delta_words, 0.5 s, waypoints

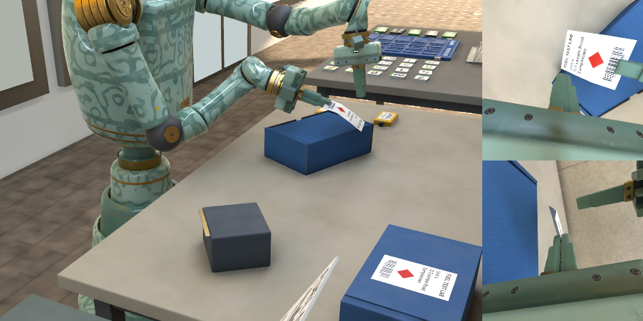R 215 431 1371, 91 29 -30, 28 -96 -9, 0. L 305 405 1378, 14 98 -15, -92 18 35, 0. Base. Camera 589, 0 40 92, 100 0 0

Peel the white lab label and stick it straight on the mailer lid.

R right 20 down 1 away 32 cw 4 tipright 2 L right 1 down 1 near 1 tipaway 0 B500500500
